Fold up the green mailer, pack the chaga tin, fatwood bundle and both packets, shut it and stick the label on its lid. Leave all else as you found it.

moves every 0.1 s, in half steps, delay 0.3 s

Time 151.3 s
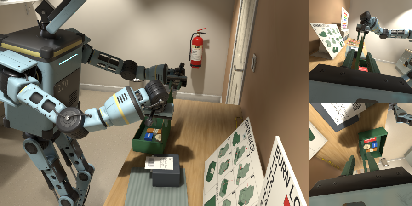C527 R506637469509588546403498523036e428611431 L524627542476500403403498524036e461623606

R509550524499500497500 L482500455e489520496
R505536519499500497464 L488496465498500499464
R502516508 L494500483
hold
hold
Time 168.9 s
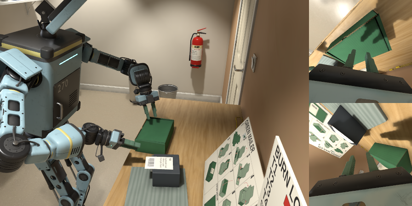C527 R481662462592538506465576555034e385619400 L498660525523595479586490550029e461621610

R497502452454494497500 L540488543504446516500
R502502469473496499500 L540486543504446516500
R501500489491498500500 L536488539503450515500
L521494524501468510500
hold
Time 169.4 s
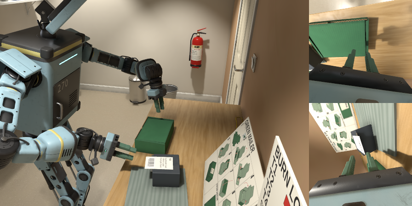C527 R478661447594535495466594506034e379613397 L508656538516598493549499587029e463618608

hold
hold
hold
R516516500500500500496
R533528498e528512511
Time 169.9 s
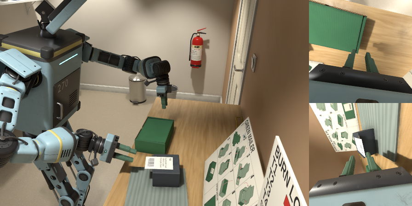C527 R478661446594534494466594502034e379613396 L513654543510599497526500596029e464616606

R540528498
R544522495
R546518496
R543508497
R528502500
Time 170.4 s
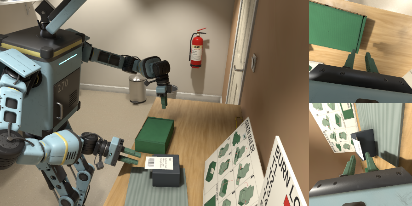C527 R484666445594534494466594502030e384615398 L513654543510599497527500596029e464615606

hold
hold
R498500499500500500470
hold
hold
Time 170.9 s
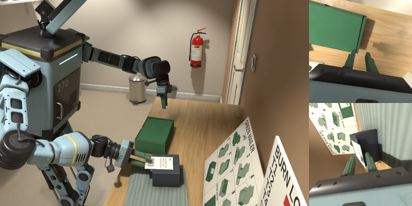C527 R493668445594534494466594502030e389617401 L513654543510599497527500596029e464615606

hold
R497500501
R487490502
R478468502
R477448501
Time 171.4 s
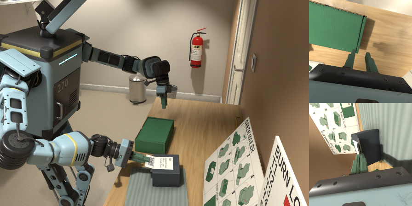C527 R493667445594533494467594502000e389617401 L513654543510599497527500596029e464615606

R486438501e488464484
R492434502e491460483
R495434501
R496458500
R498484499500498500500
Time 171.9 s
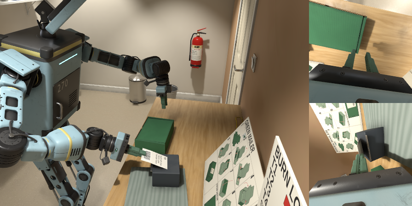C527 R489657445594534494466594502000e386611398 L513654543510599497527500596029e464615606

hold
hold
hold
hold
R502504540500504500500
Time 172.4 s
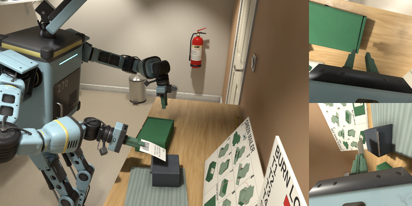C527 R488647445594534495466594502000e384606396 L513654543510599497527500596029e464616606

R506508579500508500500
R508510595501508498500
R508510595499508497500e578540553
R508508592498510499500
R508506592500510500500
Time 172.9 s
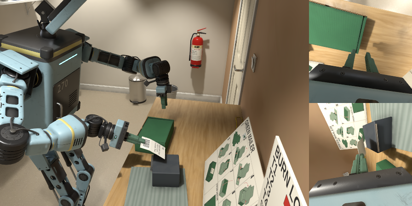C527 R488648453594534492466594503000e391610399 L513654543510599497527500596029e464616606

R507510594500508500500
R507508594499508497500e566538579
R508508592499508497500e560532585
R508508592501508498500e552532590
R506508591500508500500e546530593
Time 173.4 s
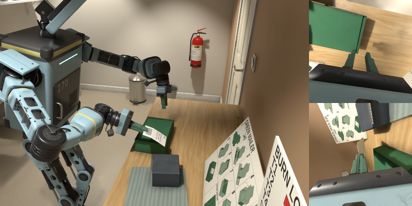C527 R491651479593533485467594505000e411622417 L513655543510599497527500596029e464616606

R506512591500508500500e540528596
R507512589501508498500e531522596
R505514581501506498500
R502512549500504500500
hold
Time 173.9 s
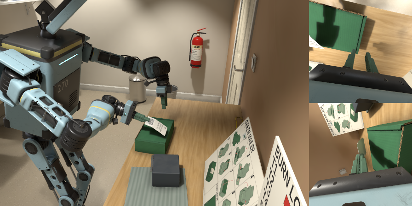C527 R493653505592532477469595507000e425631442 L513655543510599497527500596029e464616606

hold
hold
R500518500500498500500 L501508470
R501536498 L501516438
R498540496500498500500 L500522424
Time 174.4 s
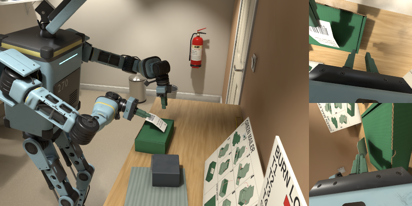C527 R493655516592531474470595509000e428633455 L513654543510599497527500596029e464615606

R494532499 L499522426e502494436
R491528504 L497526432
R491528504 L494530434
R492528502 L490536437
R492526502 L487540442
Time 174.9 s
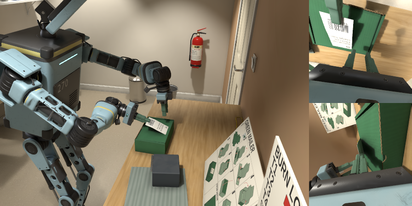C527 R493663516592531475470595508000e426636455 L513659528510599497527500596029e464615593

R495516501 L492536466
L497528489
R499500502 L499526502
Re504494500 L499524502
L500514500500498500500
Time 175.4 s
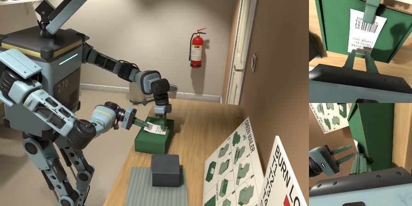C527 R491670516592531476470595508000e424640456 L511668513510599498527500596029e461617578

hold
L500510500500500500500
hold
R500498500500500500510
R497494501500500500508
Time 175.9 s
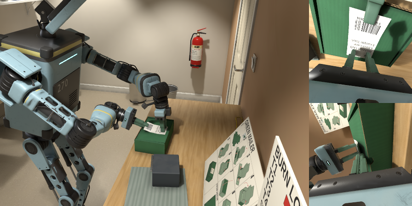C527 R491670516592531475470595508000e424639456 L511672513510599498526499597030e461618577

R489490503
R462494510
R438498513
R437516497
R455534474
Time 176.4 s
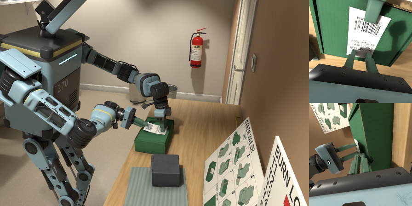C527 R489669517592531475470595507006e424639456 L511672513511599498526499596030e461618577

R481540469e483508474
R504538472e492502482 L499510502
R517522482 L485510505
R519508490 L467510509
R514498496 L458510513
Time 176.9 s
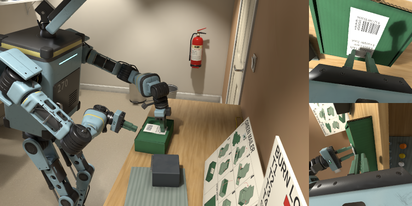C527 R476674514592531475470595508006e419644453 L511672513511599498526499596030e461618577

R508498498 L455510514
L456512512
L458510513e497514530
L455512514
L456512512
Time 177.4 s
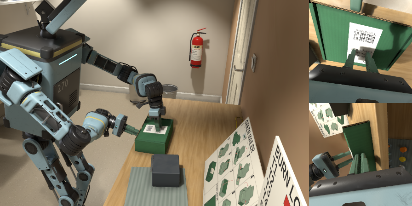C527 R479677512592531475470595508006e419643451 L504672515512599498527499596029e460623584

L456510512
L458510513
L472510509
hold
hold
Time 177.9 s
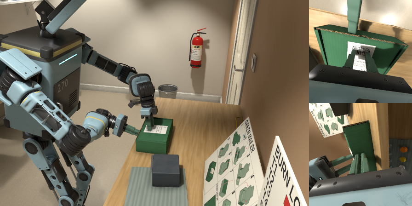C527 R479677512592531475470595508006e419643451 L493672518512599497527499596029e459626591

hold
R494500503 L496492502
R479496500500500500524 L495472504
R466478474 L503440520
R460458441 L504426541
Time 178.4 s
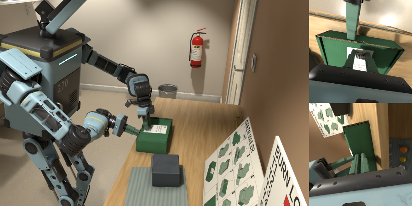C527 R479677512592531475470595508006e419643451 L490672519511599498527499596029e459627593

R457450425e483472421 L506436563e513470558
R457450425e482468423 L506454579e514462577
R459450426e475466423 L509468590e504468585
R461454432e471468430 L509474593e494480584
R475472458 L509478593e490472586
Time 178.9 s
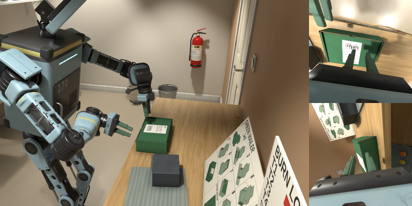C527 R469668499592531476470595508030e415640439 L491657530511599497526500596029e462622601

R492492486 L509480586e488464581
L506488554e491476548
hold
hold
hold
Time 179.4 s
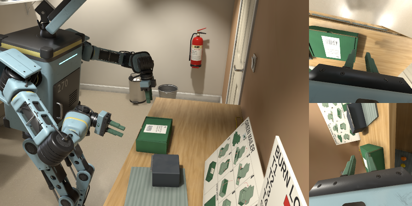C527 R463659488592531475470595508030e410634425 L493650554511599497526500597029e460613624

R500500500
hold
hold
hold
L500500500
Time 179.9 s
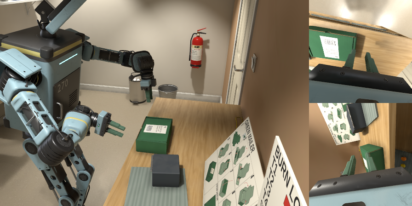C527 R463660488592531475470595508030e410634425 L493650554510599497526500597029e460613626

hold
hold
hold
hold
hold
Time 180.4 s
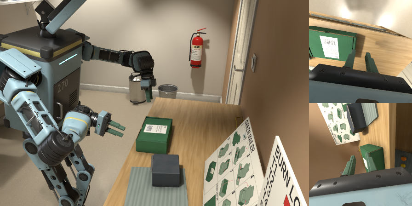C527 R463660488592531475470595508030e410634425 L493650554510599497526500597029e460613626

hold
hold
hold
hold
hold
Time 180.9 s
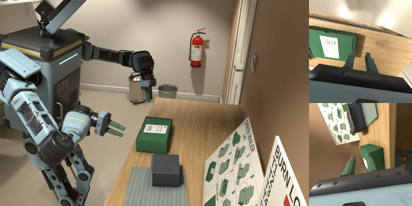C527 R463660488592531475470595508030e410634425 L493650554510599497526500597029e460613626

done
